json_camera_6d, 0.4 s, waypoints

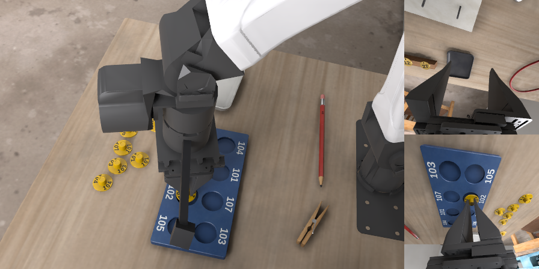R -21 75 646, -7 42 91, -99 7 -11, 10. L -173 402 281, -4 57 82, -18 80 -57, 75. Camera 596, 4 -58 -81
{"right": {"position": [-0.021, 0.075, 0.646], "rotation": [0.112, 0.906, -0.409, -0.991, 0.071, -0.113], "gripper": 0.010}, "left": {"position": [-0.173, 0.402, 0.281], "rotation": [0.982, 0.173, -0.071, -0.182, 0.801, -0.570], "gripper": 0.075}}

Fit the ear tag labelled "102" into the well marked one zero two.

{"right": {"position": [-0.020, 0.077, 0.648], "rotation": [0.118, 0.905, -0.408, -0.991, 0.080, -0.108], "gripper": 0.000}, "left": {"position": [-0.173, 0.402, 0.281], "rotation": [0.982, 0.173, -0.071, -0.183, 0.801, -0.570], "gripper": 0.075}}
